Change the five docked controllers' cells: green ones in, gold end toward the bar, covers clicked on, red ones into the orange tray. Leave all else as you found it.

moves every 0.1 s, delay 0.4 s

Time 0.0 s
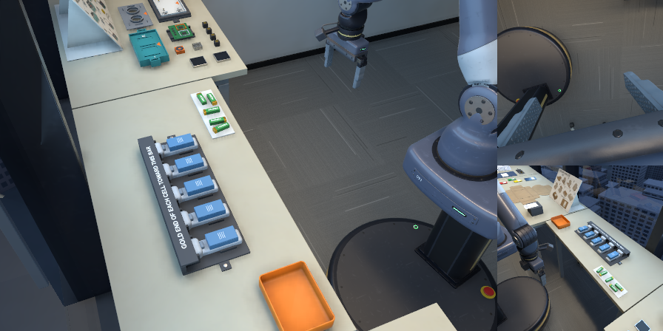C547 R568700527499600500445499583110e605579483

hold
B502496500
B506486500
R499500500 B512472500
B517460500
B521451500
B523447500
B523448500
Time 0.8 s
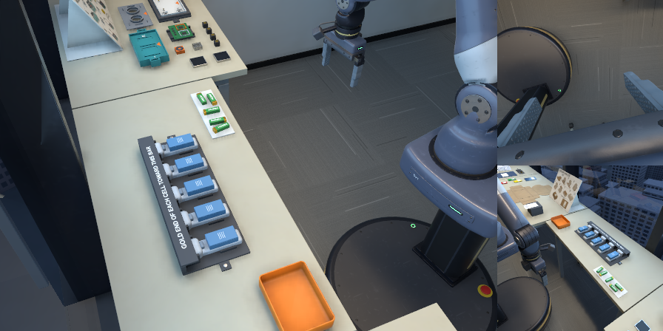C547 R565700529499600500445499583110e603579485

B521453500
B517460500
B512471500
B507485500
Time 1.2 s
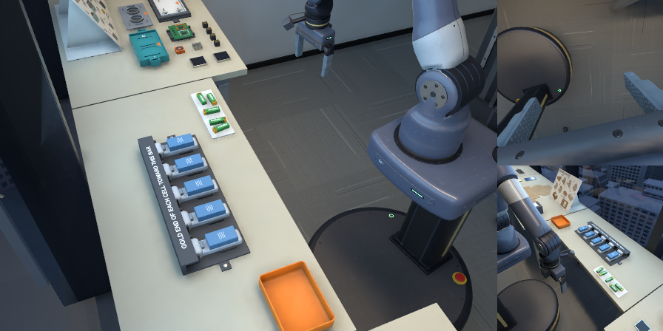C547 R545700542499600500445499583110e584579497

hold
hold
hold
hold
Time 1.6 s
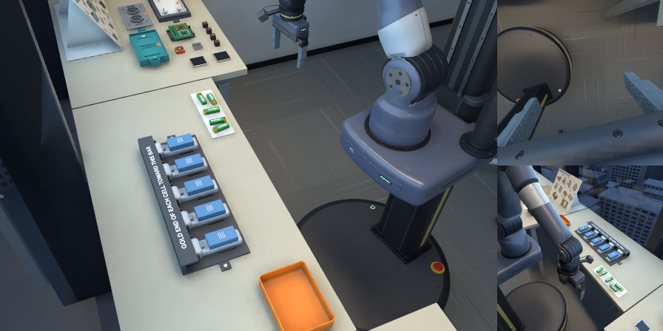C547 R531700551500600500445500583110e568579507

hold
hold
R499500499500500500460
R494500494500500500460
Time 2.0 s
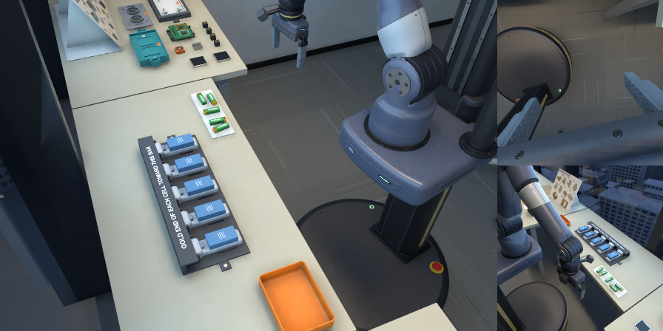C547 R531700551499600500445499583110e567579507

R486499487500500499460
R474499477500501499460
R464500468500502500460
R458500463500502500467
R455500461500503500500
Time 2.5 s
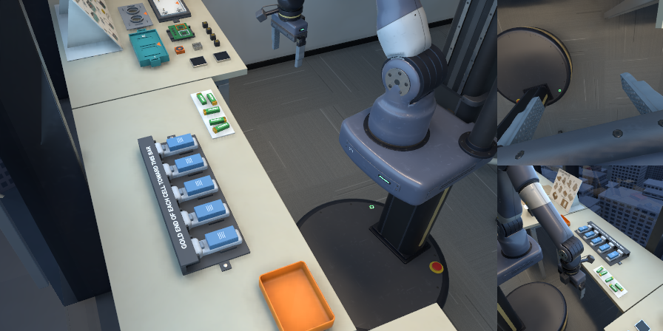C547 R530700550499600500445500583098e567579507

R455500460500503500500
R454500460500504501500
R455500461500504501500
R455500461499503500500
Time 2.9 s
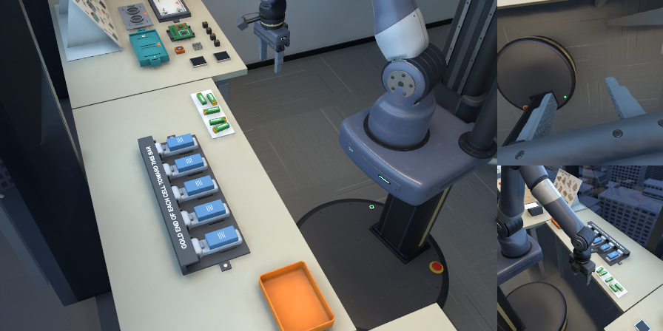C547 R516700538500600500446500584062e560580502

R455501461499503500500
R455502461500504501500
R455504461500504501500
R455506461500503501500
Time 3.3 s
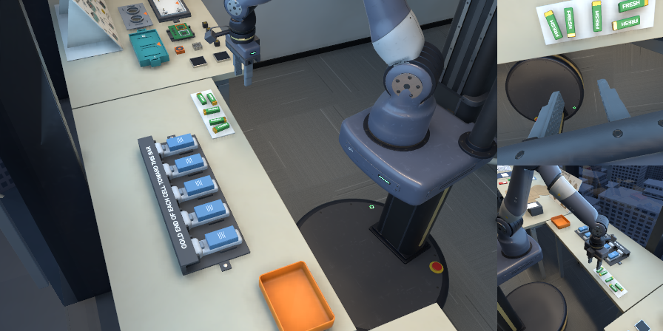C547 R496700520500600501451500587047e550583494

R456510462500503500500
R458514463500504500500
R465522470
R475527477499502501500
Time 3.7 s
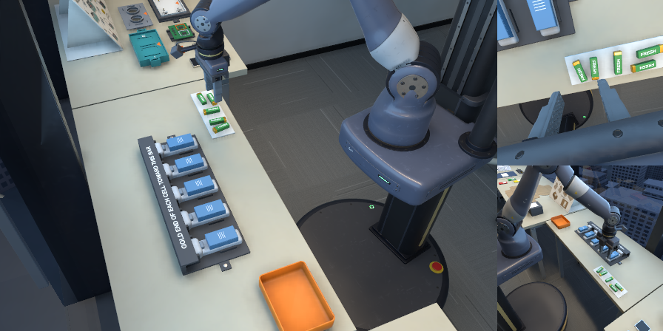C547 R476701503500600500456500590047e539589487

R487524488
R496518496500501501500
R501509501
hold
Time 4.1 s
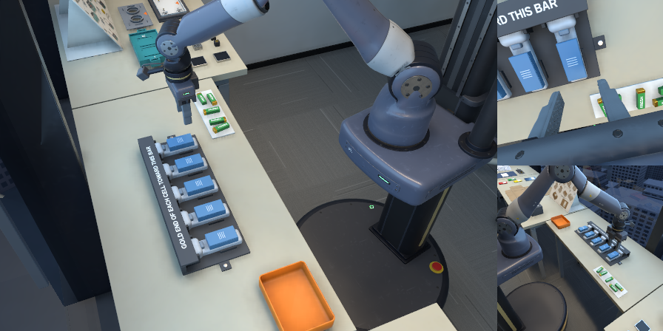C547 R459708487501600501460500592047e526600480

hold
hold
hold
hold
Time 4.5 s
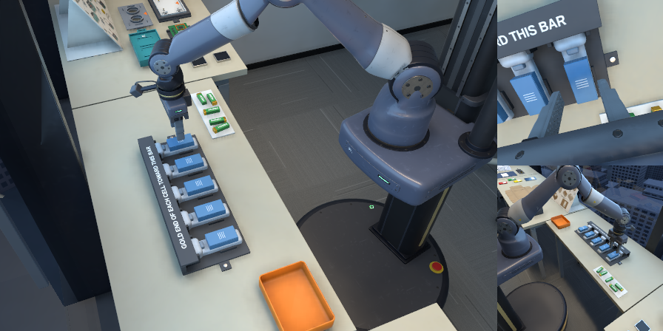C547 R455716484500600500462500592047e522606479

hold
R502498500
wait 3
R501507501
R501514501
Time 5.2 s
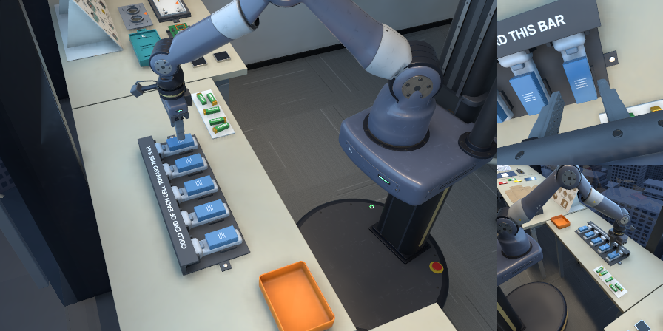C547 R455716484500600500462500592047e522606479

R501517501500501500500
R501516501
R501516501
R502516500
R501510500
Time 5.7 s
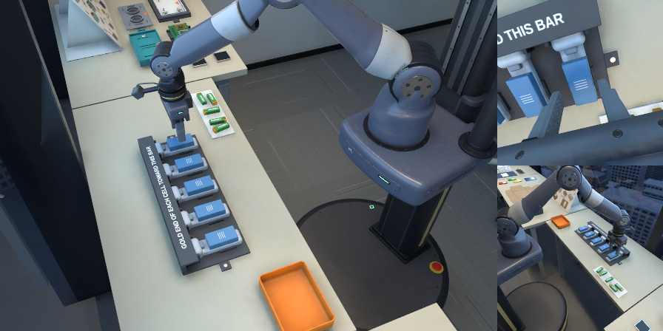C547 R456718485500600500462500592047e521608479

R501504500
hold
hold
R501499500500500500477
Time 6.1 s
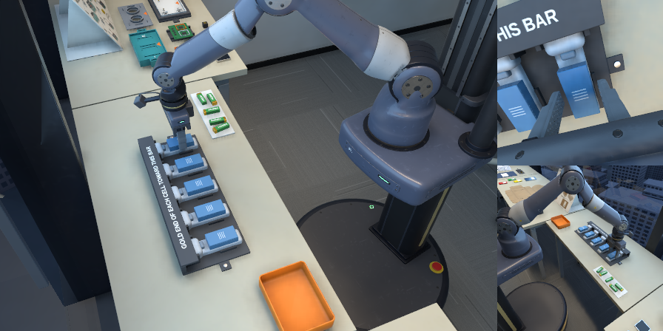C547 R456726485500600500463500593047e518612479

hold
hold
hold
hold
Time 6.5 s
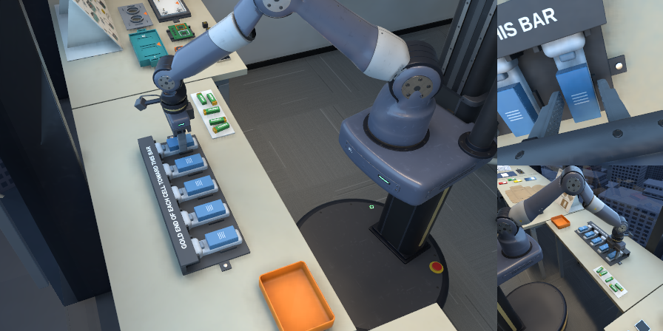C547 R456727485500600500463500593047e518612479

hold
R501498500
R501494500
R501489500
R503482500
R509478500
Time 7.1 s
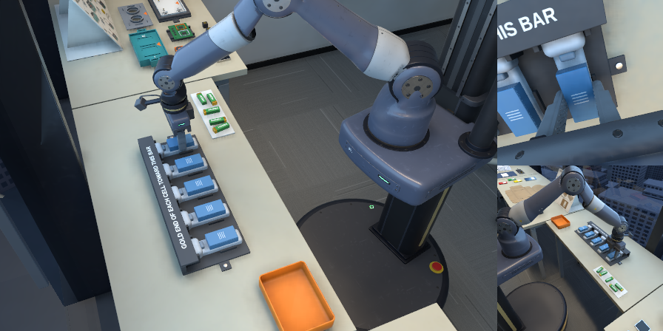C547 R456727485500600500463500593034e518612479

R525483501
R543491501
R554497500
R553503500
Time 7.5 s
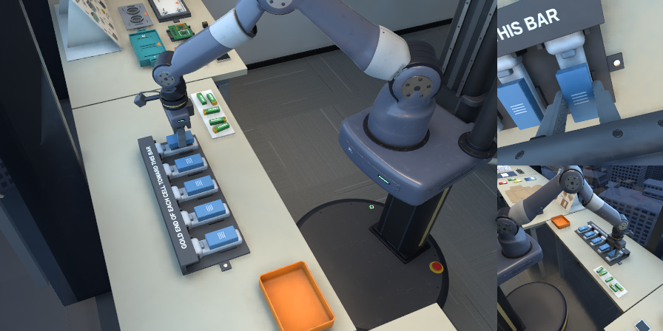C547 R456723485500600500463500593034e520610479

R540514500
R524525500
R511528500
R504525500
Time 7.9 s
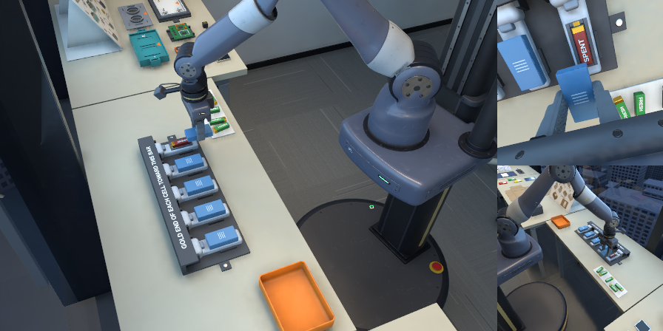C547 R469718485500600500463500593034e528598479

R500516500
R500509500
R500504500
hold
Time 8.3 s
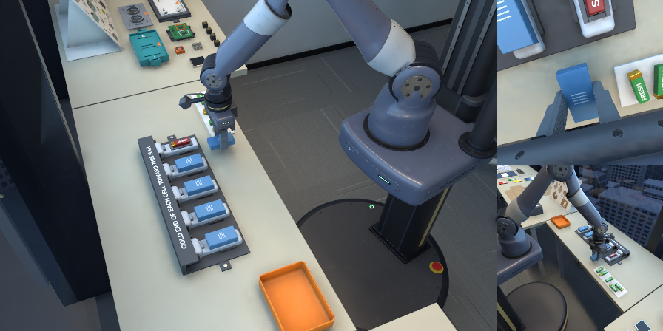C547 R484728485500600500463500593034e528598480

hold
hold
R501499500499500500511
R501498500
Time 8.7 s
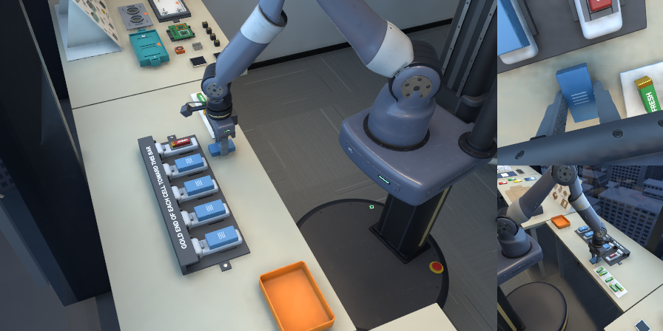C547 R484733485500600500463500593034e525602480

R501492500
R500483500
R496475500
R489472500500500500482
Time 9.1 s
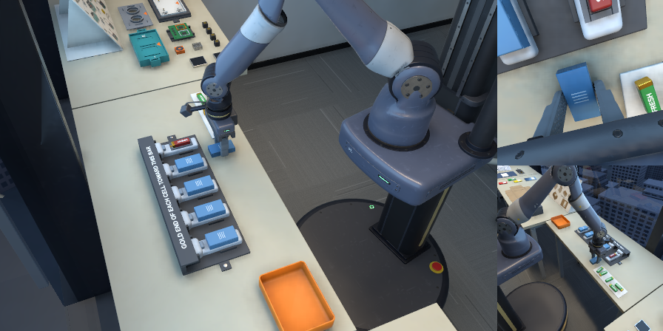C547 R484733485500600500463501593043e525602481

R472478500
R457488500
R449498500
R450503500
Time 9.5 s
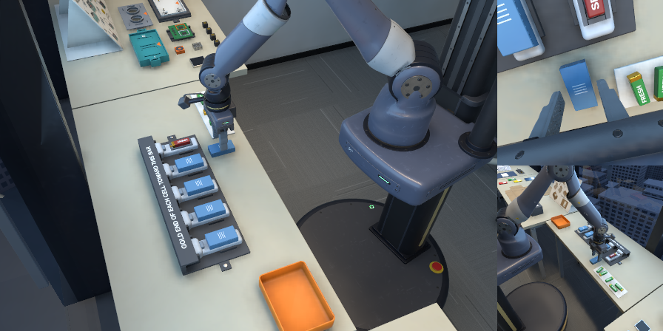C547 R483726485500600499463501593045e529598480

R464507499
R480510499
R492511500
R499511501
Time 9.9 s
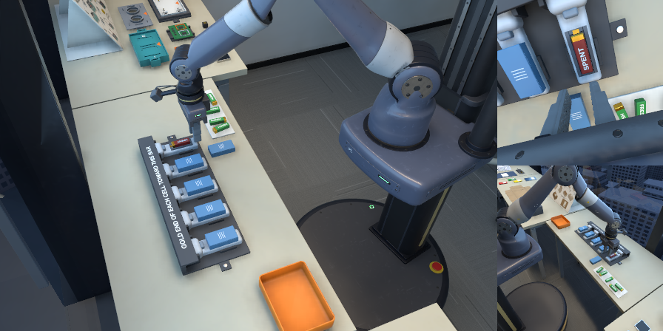C547 R464721485501600499463501593027e525602480

R501507501
hold
R501500500
R501499500501500501483
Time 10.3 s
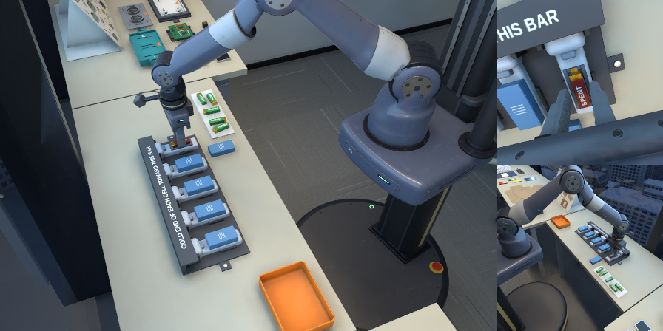C547 R456725485501600499463501593027e519611479

hold
R501499499500500500500
R501500500
hold
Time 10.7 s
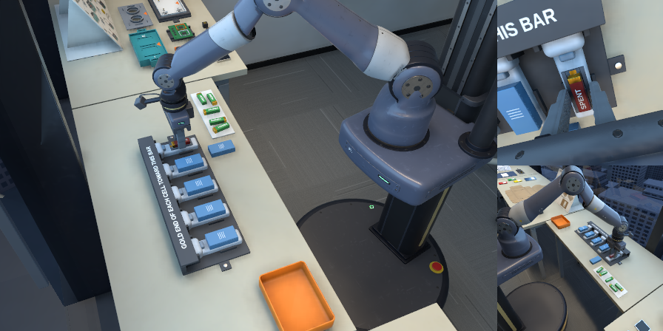C547 R456726485500600500463501593027e518612480

hold
R502492499
R504483496
R511480483
R520484468
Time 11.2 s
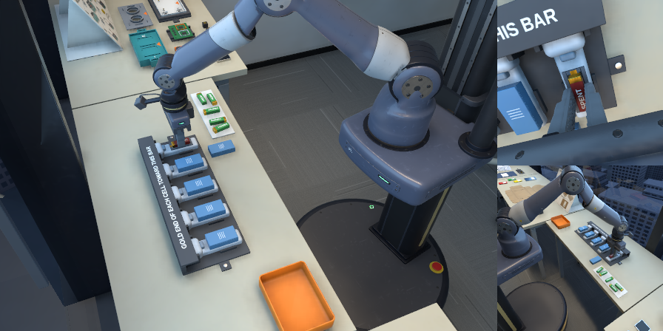C547 R456726485500600500463500593015e518612479

R529491456
R533496450
R535498446
R535499446
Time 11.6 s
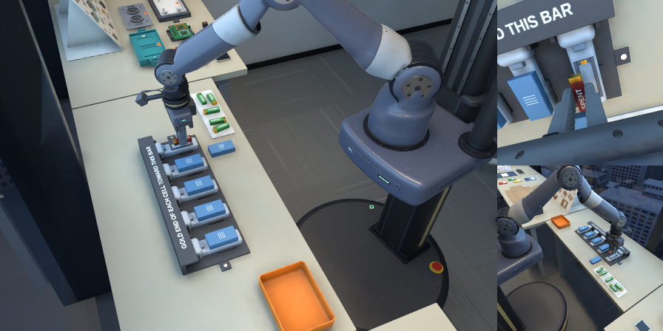C547 R458721482500600500463500593015e521607478

R535499447
R535499447
R534499447
R534499447
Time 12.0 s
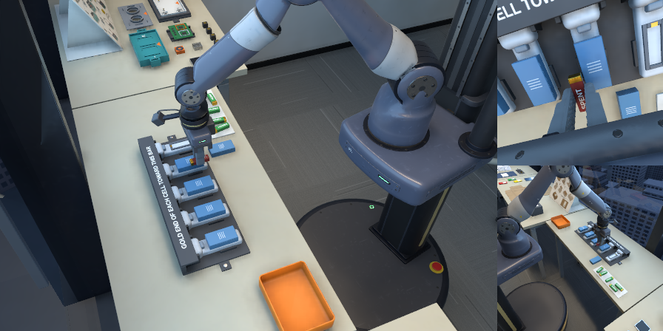C547 R473719458500600500463500593015e528599466

R535499447
R534499447
R534499447
R535500447
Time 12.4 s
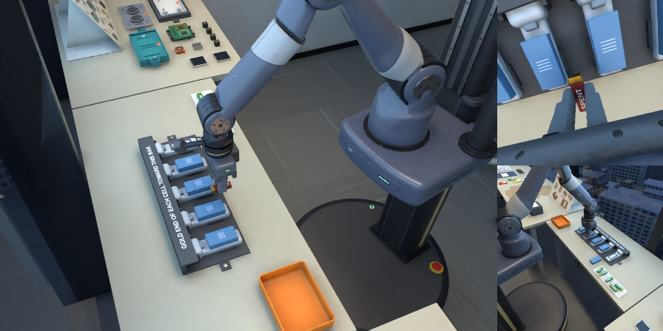C547 R488719435500600500463500593015e535594453

R535500447
R535500447500501500500
R534499447
R533499448
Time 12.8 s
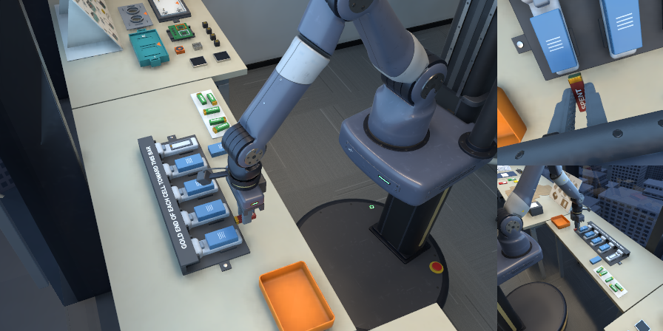C547 R503719412500600500463500593015e543592440

R534499447
R534500448
R532501451
R528502457
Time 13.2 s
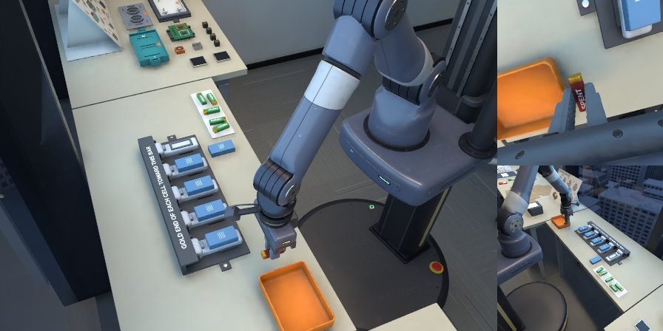C547 R518719389500600501464499593015e552593427

R519505470
R510507484
R503505495
R501501500
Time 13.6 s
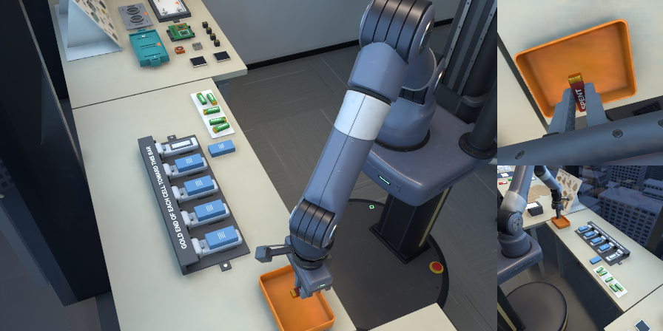C547 R533719367500600501463499593015e560597415

hold
hold
hold
hold
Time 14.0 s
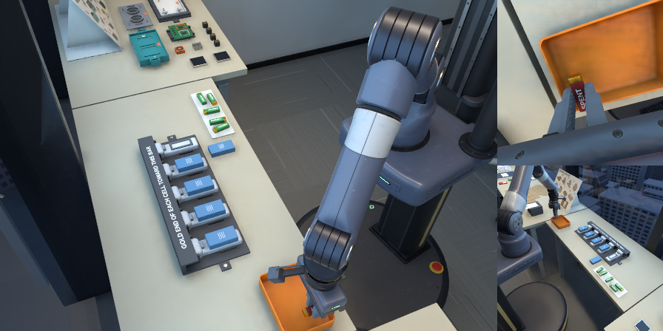C547 R537722360500600500464500593015e563601410

hold
R499499502
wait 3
R501507501
R502514501500499501500
R501518501
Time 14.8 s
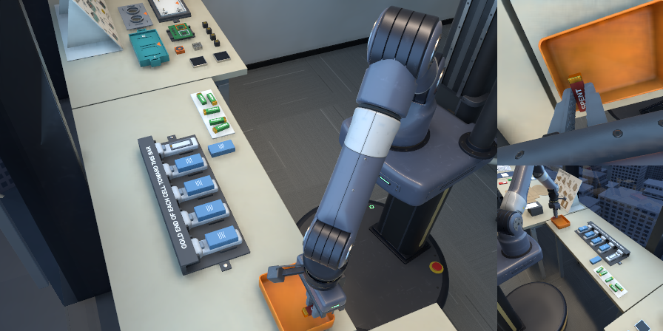C547 R537722360500600500463500593015e563601410

R501518502
R500514502
R500508501
R500503501499500500500
R500500501
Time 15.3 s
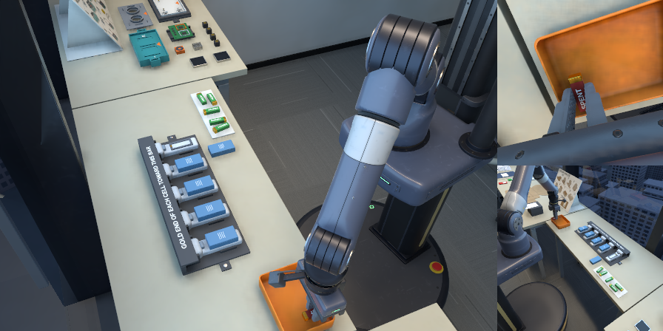C547 R537727360500600500463500593015e562604408

hold
hold
R500499501500500500510
R500498501500500500507
